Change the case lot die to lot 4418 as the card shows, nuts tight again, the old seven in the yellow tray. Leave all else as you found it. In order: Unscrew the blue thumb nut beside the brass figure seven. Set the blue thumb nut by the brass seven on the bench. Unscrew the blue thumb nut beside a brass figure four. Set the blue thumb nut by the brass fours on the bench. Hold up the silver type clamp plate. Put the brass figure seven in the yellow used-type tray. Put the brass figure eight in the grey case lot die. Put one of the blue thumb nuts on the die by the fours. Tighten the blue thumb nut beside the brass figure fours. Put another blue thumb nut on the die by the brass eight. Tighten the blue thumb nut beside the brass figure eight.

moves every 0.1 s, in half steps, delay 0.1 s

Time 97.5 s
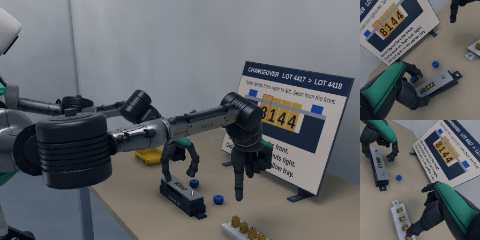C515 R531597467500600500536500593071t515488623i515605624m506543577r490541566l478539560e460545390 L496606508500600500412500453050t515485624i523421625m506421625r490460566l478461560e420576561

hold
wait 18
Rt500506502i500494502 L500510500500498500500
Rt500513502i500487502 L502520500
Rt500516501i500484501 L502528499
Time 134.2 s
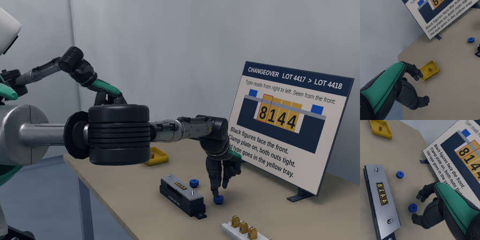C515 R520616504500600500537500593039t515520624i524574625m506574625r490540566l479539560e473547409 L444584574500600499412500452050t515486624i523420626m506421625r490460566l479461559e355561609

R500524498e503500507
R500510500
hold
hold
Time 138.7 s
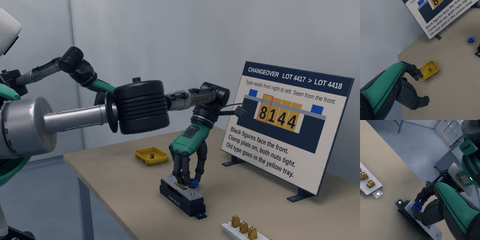C515 R503605495500600500427500432018t515529624i524562625m506561625r490543556l478542551e479545444 L444584574500600499412500452050t515486624i523420626m506421625r490460566l479461559e354561609

R498500500t502518494
hold
R499502498
R499504498
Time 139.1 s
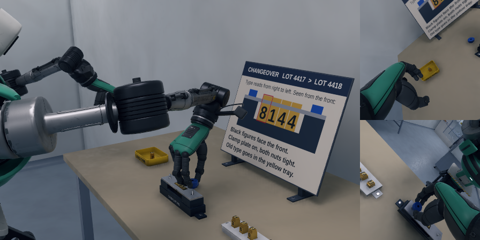C515 R503605495500600500427500432019t515529624i524563625m506562625r490543556l478542551e479545444 L444584574500600499412500452050t515486624i523420626m506421625r490460566l479461559e354561609

R499508498
R498510500
R500510500
R500510500
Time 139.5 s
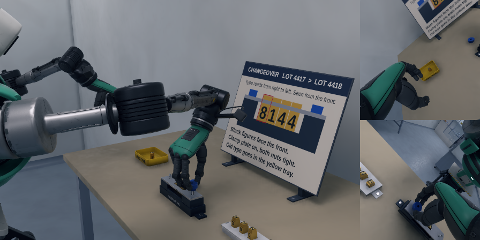C515 R503607495500600500427500432019t515529624i524563625m506562625r490543556l478542551e479545444 L444584574500600499412500452050t515486624i523420626m506421625r490460566l479461559e354561609

R500510500
R498510500
R500506500
hold
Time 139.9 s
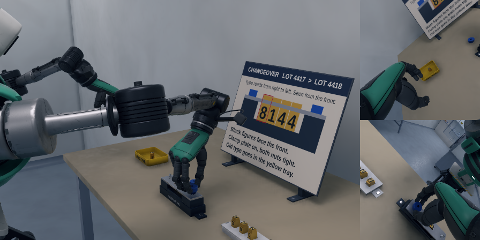C515 R503609495500600500427500432019t515528624i524562625m506561625r490543556l478542551e479546444 L444584574500600499412500452050t515486624i523420626m506421625r490460566l479461559e354561609

hold
R498500500500514500500
R498500500502536500500
R498500500502570500500e503506472
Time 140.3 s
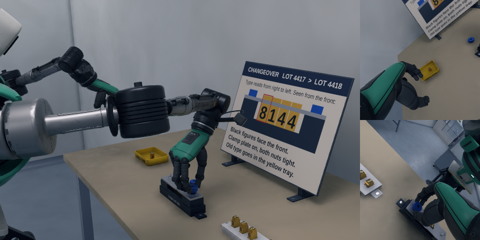C515 R503609495500600499423500436019t515528624i524562625m506561625r490543556l478542551e480547444 L444584574500600499412500452050t515486624i523420626m506421625r490460566l479461559e354561609

R498500500502598500500t502521493i499489496m499491496
R498500501502616500500t502524492i498488496m499490496e500508430
R500500502502620500500t503527490i498487495m499489495
R500498502501620502500e486502400
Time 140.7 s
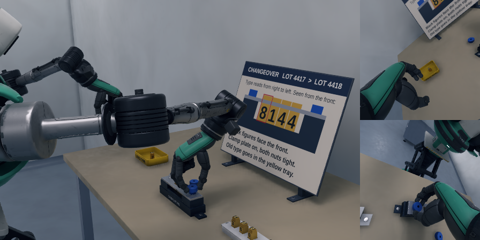C515 R503609495501600500400501499018t515528624i524562625m506561624r490543556l478542551e480548436 L444584574500600499412500452050t515486624i523420626m506421625r490460566l479461559e354561609

R500498502503620503500t502524492i498489496m500491496
R498498501504620501500t503526491i498489496e471494388
R498498501502620500500t503527490i498488496m500490495
R498498501502618500500e457490402
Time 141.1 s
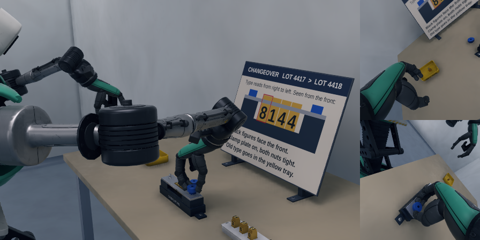C515 R503609495500600499432501573018t514528624i524561625m506561624r490543556l478542551e476549416 L444584573500600499412500452050t515486624i523420626m506421625r490460566l479461559e354561609

R498498501504616501500 Le500492500
R498498501504606501500
R498498501502594500500
R497498503502586500500e480482471
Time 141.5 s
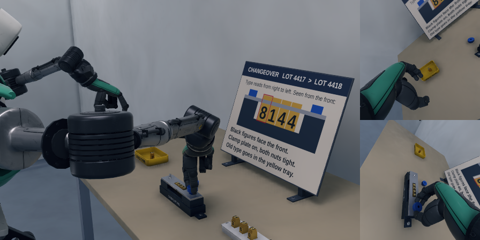C515 R503609495500600499502501600018t513528624i525561625m506561624r490543556l478542551e468547399 L444584573500600499412500452050t515486624i523420626m506421625r490460566l479461559e354560609

R495498503502584500500
R495498503500582500500t507527490i497489496e496502493 Le500500500
R496500501498586500500
R498500501498596500500
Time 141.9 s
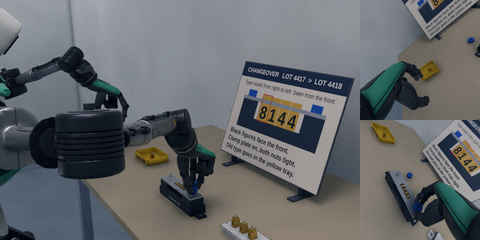C515 R503610495499600500557501582018t511529624i524561625m506562624r490543556l478542551e465545395 L444584573500600499412500452050t515486624i523420626m506421625r490460566l479461559e354560609

R498500501500604500500
R498500501500610500500t508525491i498487496m500487495
R498500501498616500500e546480593
R498500501496620501500
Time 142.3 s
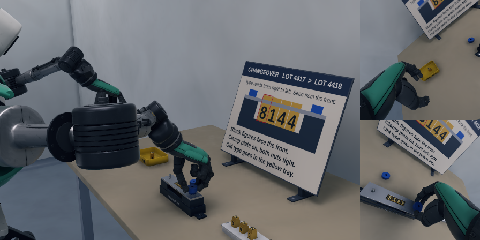C515 R503609495499600502597500524018t514529624i524562625m506563625r490543556l478542551e469544402 L444584573500600500412500452050t515486624i523420626m506421625r490460566l479461559e354560609

R498500501496620501500e539482614
R498500501498620501500
R498500500498620501500e522504608
R498502500498620501500i497485495e512488599
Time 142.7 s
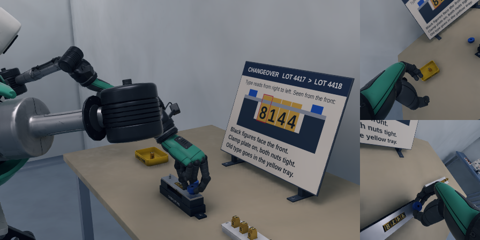C515 R503609495500600502583501444018t516529624i525563625m507562625r490543556l478542551e477541422 L444584574500600500412500452050t515486624i523420626m506421625r490460566l479461559e354560609

R498502501497620503500e500462597
R498500501498620501500e492456586
R500500500498610501500e492474570
R500500500498570501500
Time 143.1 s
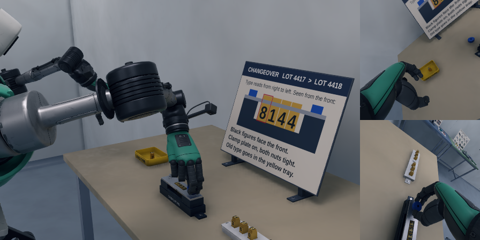C515 R503609495501600501516501401018t518529624i525562625m507561624r490543556l478542551e478536440 L444584574500600499412500452050t515486624i523420626m506421625r490460566l479461559e354560609

Rt501526490m499490495
hold
hold
Rt502525491i497487495m499490496
R500498500500496500500t501512497i498493498m500495498
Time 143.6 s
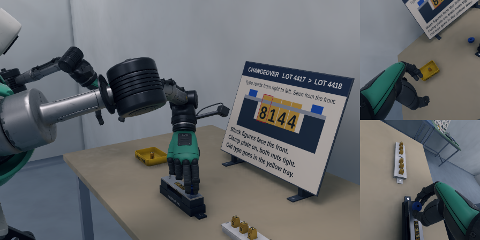C515 R503609495500600500495500400018t517529624i525562625m506561624r490543556l478542551e478536445 L444584574500600499412500452050t515486624i523420626m506421625r490460566l479461559e354560609

R500498502500490500500t500499500i501500500m501500500
R500498502500478500500i500501500m501501500
R500498502500462500500t500499500i500501500m500502500e498486491
R502500500500428500500t500498500i500502500m500502500
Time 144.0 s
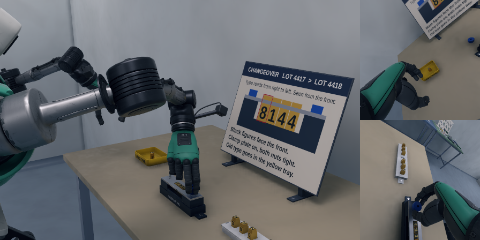C515 R503609495500600500502500400021t517527624i525564626m507562625r490543556l478542551e477535445 L444584573500600499412500452050t515486624i523420626m506421625r490460566l479461559e354560609

R502500500500394500500t500497500i500502500m500503500e493468453
R500500500500376498500t499496500i500505499m500506500r500499502l500499501
R498498500500372498500t498499500i499504499m500506500r500498506l501498505
R496500499500372500500r500498504l500498504
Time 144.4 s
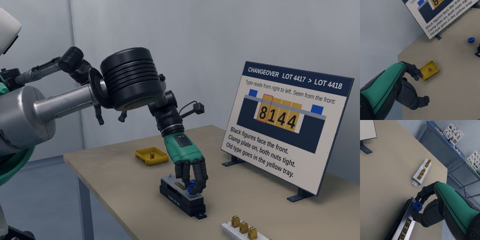C515 R503609495500600500562500421027t517524624i525567626m507566625r490543556l478542551e476530436 L444584574500600499412500452050t515486624i523420626m506421625r490460566l479461559e354560609

R498498500500372500500i499500500m500501500r500497504l501498506e483522381
R498498501500372498500r500498504e476548365
R498498500502372499500l501500504
R500498498502380499500l500500502
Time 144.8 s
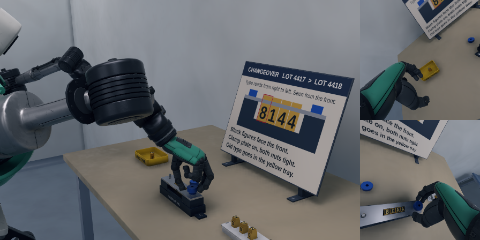C515 R503609496499600499600501498030t515524624i524569625m507570625r490539562l479539558e473534414 L444584574500600499412500452050t515486624i523420626m506421625r490460566l479461559e354560609

R502498499502388499500r500501501e461532419
R502498499502400499500r500501501
R502498499502410499500r500501501
R504500499502416499500
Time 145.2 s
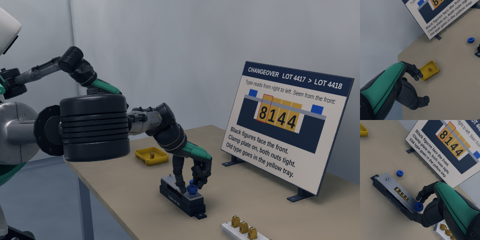C515 R502609495500600499571501570030t515524624i523569625m507570625r490540565l478539559e466541397 L444584573500600499412500452050t515486624i523420626m506421625r490460566l479461559e354560609

R504500499502418500500r500500501
R504498499502420500500
R504500499502420500500
R502500499500412500500
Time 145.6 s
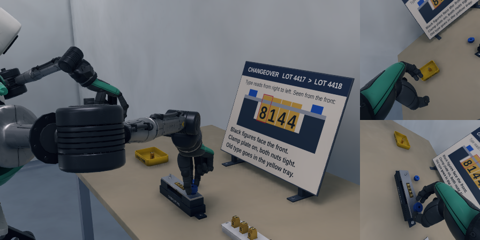C515 R503609495501600499521501598030t515524624i523569625m507570625r490540566l478539560e465543396 L444584574500600499412500452050t515486624i523420626m506421625r490460566l479461559e354560609

R502500500498398500500e536508558
R502500500498386500500
R501500502498378500500
R500500502498374501500e541506612
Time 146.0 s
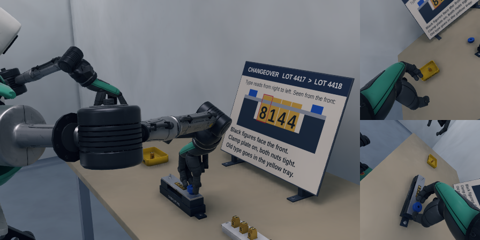C515 R503609495501600500455501589030t515524624i523569625m507570625r490540566l478539560e472546406 L444584573500600500412500452050t515486624i523420626m506421625r490460566l479461559e354560609

R500500502498372500500
R500500500498370500500e524500619
R500502500496370499500
R500500500497370497500e506496598
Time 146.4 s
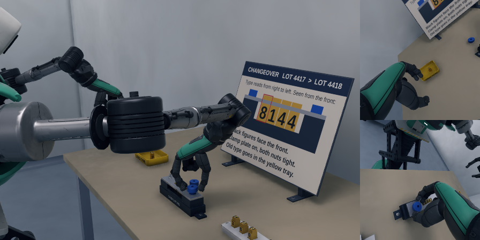C515 R503609495500600501402500522030t515524624i523569625m507570625r490540566l478539560e479547428 L444584574500600500412500452050t515486624i523420626m506421625r490460566l479461559e354560609

R500498500497372497500e500490580
R500498498497386497500
R500498498494430499500
hold
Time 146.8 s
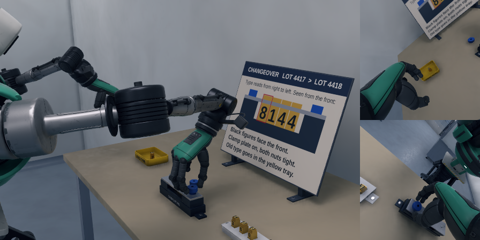C515 R503609496500600502420501441030t515524624i523569625m507570625r490540566l478539560e480546443 L444584574500600499412500452050t515486624i523420626m506421625r490460566l479461559e354560609

hold
hold
hold
R500500500500504498500t500504500i500496500m500496500
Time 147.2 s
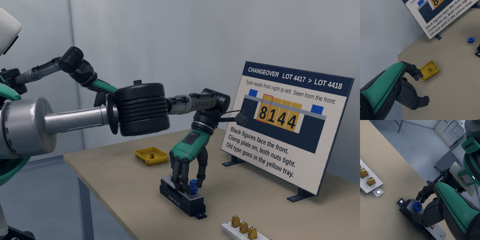C515 R503609495500600500427500432030t515524624i523569625m507570625r490540566l478539560e479546445 L444584574500600499412500452050t515486624i523420626m506421625r490460566l479461559e354560609

R500500500500506500500
R500500500500510500500t500504500m500496500e499496498
R500500500500520500500t500504500i500496500m500496500e499496496
R500498500500536500500t500499500m500496500
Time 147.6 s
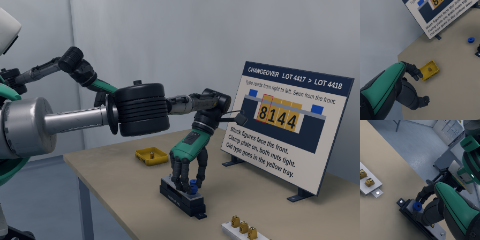C515 R503609495500600500424500435024t515527624i524566625m507566625r490540566l478539560e479546445 L444584574500600499412500452050t515486624i523420626m506421625r490460566l479461559e354560609

R500500498502570500500t499500500i500501500m499500500
R500500500502604500500t501510497i499496498m500496498r500500499l500500499e503506445
R500500498502624500500t502521493i498491497m499492496r500500497l501500497
R500496500501628502500t504528490i498487496m500488495
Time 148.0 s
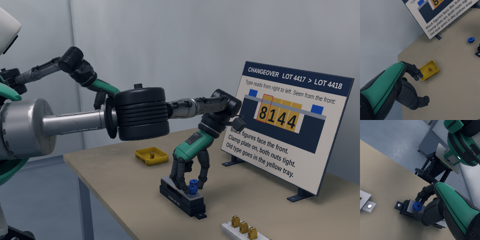C515 R503609495501600500404501474022t514528624i524565625m506564625r490540566l478539559e480547439 L444584574500600499412500452050t515486624i523420626m506421625r490460566l479461559e354560609

R499496498503630503500i498487496r500500497l501501497e484500385
R498496500504630501500i498487496r500500497l501501497
R496496499504630501500r500500497
R496496499504626501500r500500497l500500498e456492389
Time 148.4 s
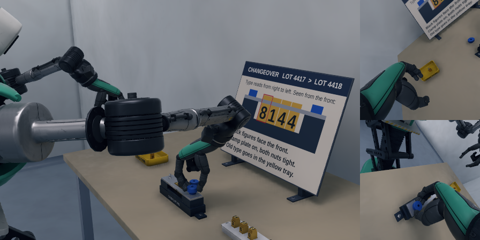C515 R503610495500600499419501558018t513530624i524564625m507563624r490540562l479540556e477547418 L444584574500600499412500452050t515486624i523420626m506421625r490460566l479461559e354560609

R496496499504616501500t506526490m499489495r500500497l500500498
R496496501504606501500
R493494503504598501500r500501498l500501498e467484447
R493494503504588501500
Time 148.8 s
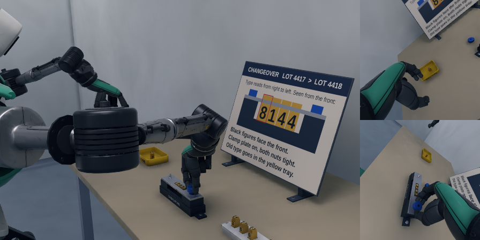C515 R503610495500600499487501599018t513530624i523564625m506563624r491540558l479540553e468546400 L444584573500600499412500452050t515486624i523420626m506421625r490460566l479461559e354560609

R493496504502582500500
R493496504500580500500r499501499l500501499e493510488 Le500498500
R493496504500584500500
R493496503500588500500
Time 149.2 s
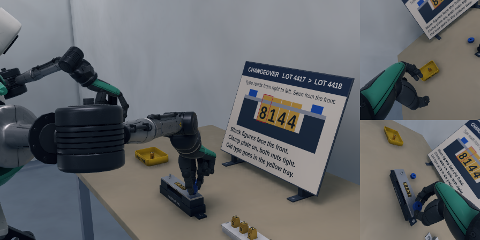C515 R503610495499600499545501589018t512531624i523564625m506563625r490541557l479541551e465544395 L444584573500600499412500452050t515486624i523420626m506421625r490460566l479461559e354560609

R493496504500596500500t508525491i498486496r500502499
R495498505500608500500
R495498505498618500500
R497498503498624500500
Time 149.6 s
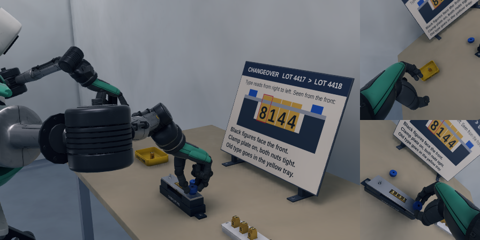C515 R503610495499600500591501542018t513531624i523565625m506563624r490543556l478542551e468544400 L444584573500600500412500452050t515486624i523420626m506421625r490460566l479461559e354560609

R499498504498628500500e544484619
R499498504498630500500
R499498504498630500500e526502617
R500500502498628501500e513486612
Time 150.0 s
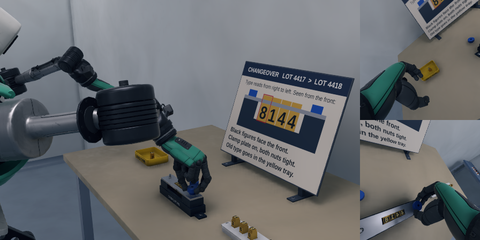C515 R503609495500600501590501457018t515531624i523565626m506563624r490543556l478542551e477541421 L444584574500600500412500452050t515486624i523420626m506421625r490460566l479461559e354560609

R500500502498628501500e500464605
R502498500498628501500e490456594 Le500506500
R502498500500612502500e490468570
R502498500500566502500
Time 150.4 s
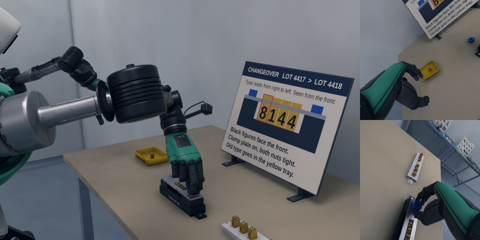C515 R502610495500600500524500403018t516531624i523565626m506562624r490543556l478542551e478536441 L444584574500600500412500452050t515486624i523420626m506421625r490460566l479461559e354560609

hold
Rt503525491i498485495m500490496
hold
Rt503522493i499487496m500492497
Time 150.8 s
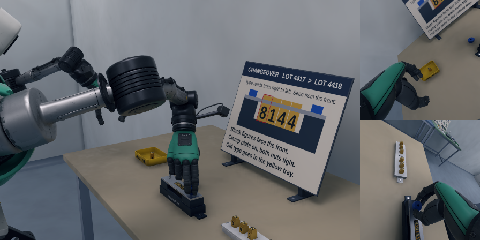C515 R502610495500600500495500400018t515531624i523565625m506562624r490543556l478542551e477535446 L444584574500600499412500452050t515486624i523420626m506421625r490460566l479461559e354560609

R502498499500496500500t501509498i500495499m500497499
R502498499500492500500t500500499i500501500m500501500
R500498498500482500500t500499500
R500500498498468500500t500499500i499502500m500502500
